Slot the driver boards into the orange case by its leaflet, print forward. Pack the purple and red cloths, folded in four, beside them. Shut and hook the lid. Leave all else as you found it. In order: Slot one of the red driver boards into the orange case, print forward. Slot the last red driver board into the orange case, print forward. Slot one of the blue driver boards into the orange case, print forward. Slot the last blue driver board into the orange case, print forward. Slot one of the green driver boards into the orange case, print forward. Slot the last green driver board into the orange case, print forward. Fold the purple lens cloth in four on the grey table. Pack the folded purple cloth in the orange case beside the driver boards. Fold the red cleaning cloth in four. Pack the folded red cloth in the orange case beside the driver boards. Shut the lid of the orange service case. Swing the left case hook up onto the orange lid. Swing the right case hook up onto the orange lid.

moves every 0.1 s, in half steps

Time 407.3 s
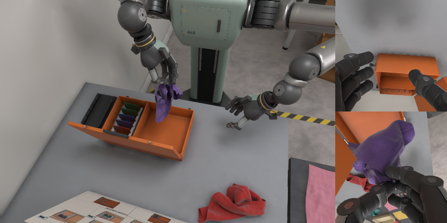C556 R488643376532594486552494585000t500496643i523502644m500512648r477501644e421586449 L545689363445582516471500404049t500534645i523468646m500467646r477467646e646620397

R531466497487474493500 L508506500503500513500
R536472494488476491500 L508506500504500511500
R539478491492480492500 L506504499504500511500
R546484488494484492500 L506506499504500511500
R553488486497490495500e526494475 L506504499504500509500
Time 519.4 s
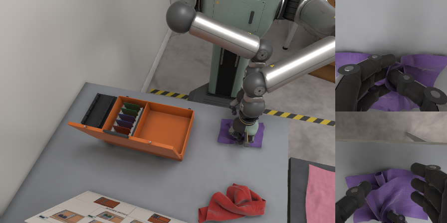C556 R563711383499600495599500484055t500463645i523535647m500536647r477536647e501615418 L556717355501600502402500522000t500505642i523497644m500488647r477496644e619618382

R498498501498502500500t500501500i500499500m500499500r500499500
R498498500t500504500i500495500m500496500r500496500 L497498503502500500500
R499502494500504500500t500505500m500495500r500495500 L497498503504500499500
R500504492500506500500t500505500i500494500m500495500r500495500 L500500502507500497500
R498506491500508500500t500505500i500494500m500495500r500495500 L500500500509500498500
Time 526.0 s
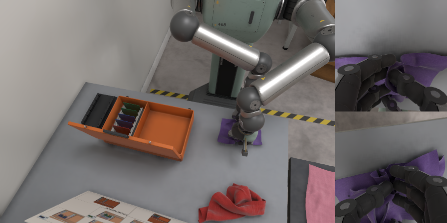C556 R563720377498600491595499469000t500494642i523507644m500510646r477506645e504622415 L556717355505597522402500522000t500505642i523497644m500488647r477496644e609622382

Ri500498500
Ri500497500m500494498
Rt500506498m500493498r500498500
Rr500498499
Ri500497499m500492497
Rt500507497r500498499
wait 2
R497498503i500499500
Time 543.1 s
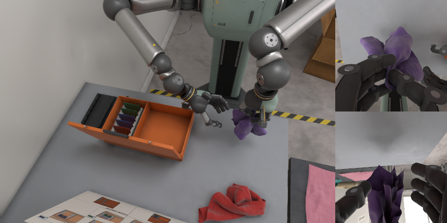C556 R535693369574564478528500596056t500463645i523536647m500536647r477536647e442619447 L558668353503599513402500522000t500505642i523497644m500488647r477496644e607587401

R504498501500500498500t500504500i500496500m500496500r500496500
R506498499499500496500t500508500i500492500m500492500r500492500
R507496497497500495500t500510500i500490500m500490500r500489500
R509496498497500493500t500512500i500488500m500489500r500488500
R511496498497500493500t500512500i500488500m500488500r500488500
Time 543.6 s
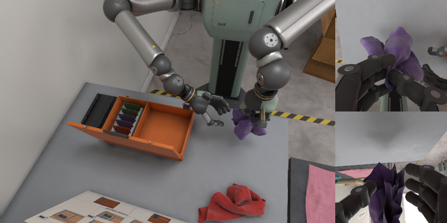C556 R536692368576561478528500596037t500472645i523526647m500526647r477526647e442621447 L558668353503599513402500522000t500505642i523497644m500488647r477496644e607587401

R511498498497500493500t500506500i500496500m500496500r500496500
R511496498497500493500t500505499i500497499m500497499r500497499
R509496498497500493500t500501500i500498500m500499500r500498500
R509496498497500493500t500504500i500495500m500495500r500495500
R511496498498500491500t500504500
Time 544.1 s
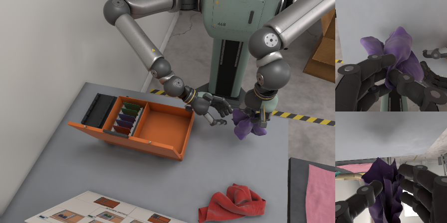C556 R539692367580555477528500596023t500479645i523519647m500519647r477518647e441624447 L558668353503599513402500522000t500505642i523497644m500488647r477496644e607587401

R511496498498500491500t500502500i500499500m500499500r500499500
R510498500497500493500t500507498i500497499m500497499r500496499
R510498500497500493500t500499500i500499500m500499500r500499500
R511496498497500493500t500504499i500497499m500497499r500497499
R509496498497500493500t500499501i500500501m500500501r500501500
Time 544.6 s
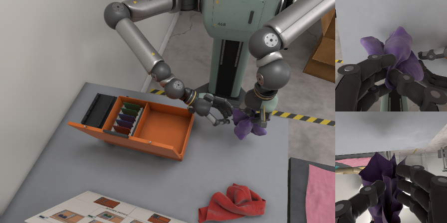C556 R541691367584549476528500596015t500483644i523515646m500516646r477515646e441628446 L558668353503599513402500522000t500505642i523497644m500488647r477496644e607587401

R506498499t500502500i500499500m500499500r500499500
R504498501499500498500t500499501i500501501m500500501r500501501
hold
Rr500501500
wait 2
R506500501
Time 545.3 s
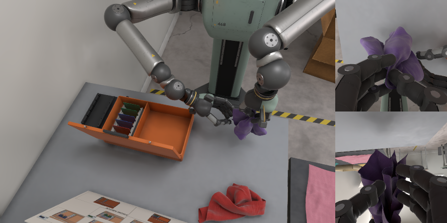C556 R542691366585547475528500596015t500483645i523516647m500515647r477515647e440629446 L558668353503599513402500522000t500505642i523497644m500488647r477496644e607587401

R508500500i500500499
R511500498
R513500499
R515502499
R515502499
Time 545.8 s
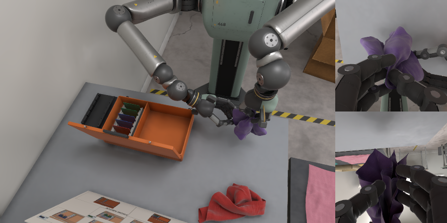C556 R545691366585547475528500596015t500483645i523516646m500515647r477515647e442630444 L558668353503599513402500522000t500505642i523497644m500488647r477496644e607587401

R510502500
R508500500
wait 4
Rm500499499
Rt500502500i500497500m500498499r500498500
Rt500504499i500499500m500497499
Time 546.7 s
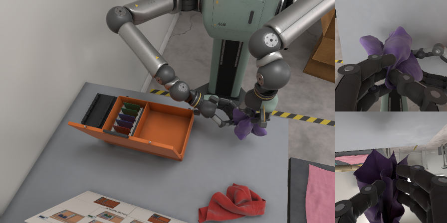C556 R546692365585547475528500596014t500483645i523515646m500514646r477515647e442630443 L558668353503599513402500522000t500505642i523497644m500488647r477496644e607587401

Rt500502500m500499500
Rt500502500
Rt500505498i500498499m500498499r500498499
Rt500501500i500499500m500499500r500499500
Rt500502500i500496500m500497500r500497500
Rt500502499i500499500m500499500r500499500
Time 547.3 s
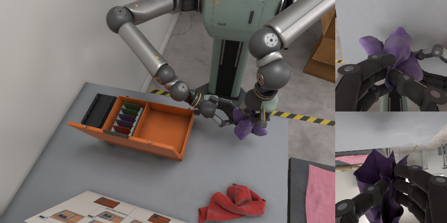C556 R546692365585547475528500596006t500487644i523512646m500512646r477512646e442630443 L558668353503599513402500522000t500505642i523497644m500488647r477496644e607587401

Rt500508497i500497499m500497499r500496499
Rt500512495i500495498m500495498r500494498
Rt500510496
hold
Rm500494498r500498499
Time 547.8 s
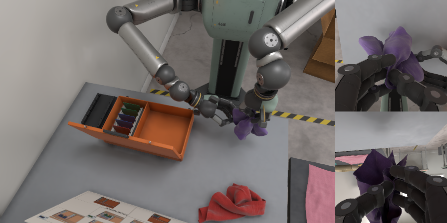C556 R546692365585547475528500596000t500494642i523508644m500511646r477506645e442630443 L558668353503599513402500522000t500505642i523497644m500488647r477496644e607587401

Rt500506498i500499500
Ri500499500
Rr500499500
Rt500506497i500499500m500493498
Ri500499500r500498500
Rm500492498
Rt500507497i500499500
hold
Ri500499500
Rm500491497r500499500
Ri500499500
R500496502t500507497 L503498503500498500500
L503500503500494500500
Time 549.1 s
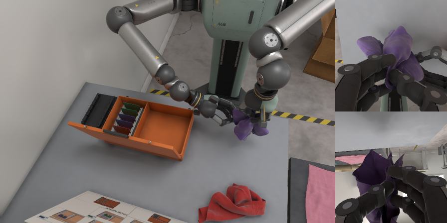C556 R546692365585547475528500596000t500495643i523505644m500512647r477503644e442630443 L558668353503599513402500521000t500505642i523497644m500488647r477496644e608587401

R498494501501500502500 L505500503500490500500
R495492503i500499500r500499500 L507500504500486500500
R495490503501502504500 L507500504500484500500
R495488505501500506500t500508497m500490497 L507502506500480500500
R493486504501500506500 L507502506500476500500
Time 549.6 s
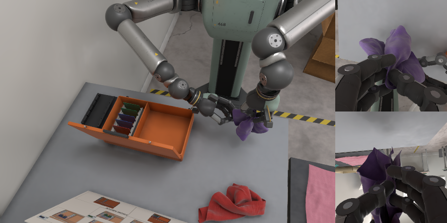C556 R545690366583550475528500596000t500495643i523504644m500512647r477503644e442627444 L559669353501599514400500508000t500505642i523497644m500488647r477496644e611588400

R493486503501500506500t500508496 L509502504500474500500
R495486503503500507500t500508496i500499500r500499500 L509504504500472500500
R497484503503500505500e509478498 L509504504500472500500e515502497
R497486503503500505500 L509504504500472500500e515498499
R497486503503500507500m500489497 L509502506500472500500
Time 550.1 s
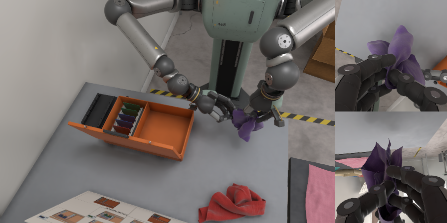C556 R543686366580555476529500596000t500496643i523503644m500512647r477502644e443622445 L561670354498599514402500482000t500505642i523497644m500488647r477496644e617588398

R498486501501500506500 L507502506500474500500
R498484501501500506500t500509496m500489496r500499500 L509504504500474500500
R499486504503500507500i500499500 L507504504498472500500
R500486502503500507500m500488496 L507504506498472500500
R500486502501498506500 L509504506498474500500
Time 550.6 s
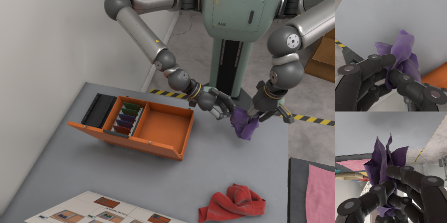C556 R542683366577560477529500596000t500496643i523502644m500512648r477501644e444617446 L563672355495599512410500457000t500505642i523497644m500488647r477496644e623591396

R500486502501500506500 L509506504498474500500
R500486502503500507500r500499500 L507506506498472500500e513506497
R499488504503500507500 L509506506500472498500e510498502
R500488502501500506500 L507506506499472498500e510498502
R500488502501500506500i500499500 L507506504498472500500e513504499
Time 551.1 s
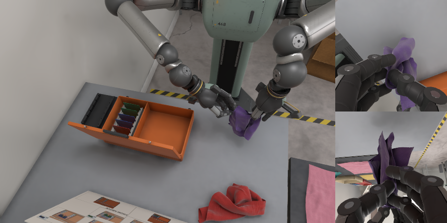C556 R541680366573565478528500596000t500496643i523502644m500512648r477500644e446613446 L565674355493599509424501435000t500505642i523497644m500488647r477496644e629591396

R500488502503500507500 L507504504498474500500e514510495
R500488502503500507500 L507504504498474500500e512510494
R500490502503500505500 L505504505500474500500
R500490502503500505500 L505502505500472500500
R500488500501500506500 L505502505499472498500
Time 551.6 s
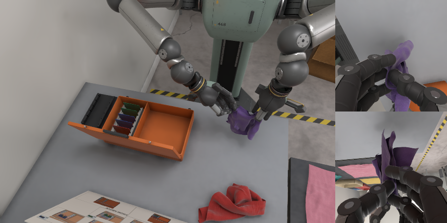C556 R541678366569569480529499596000t500496643i523501644m500512648r477500644e449609446 L566675356491599506443500418000t500505642i523497644m500488647r477496644e633593396

R500490502501500506500 L505502505499474498500
R500492502501500506500 L503502505498474500500
R500494502501500506500 L503500505498476500500
R500494502503500505500 L503500505500478498500e498498501
R501494502501500504500 L501498504500482498500
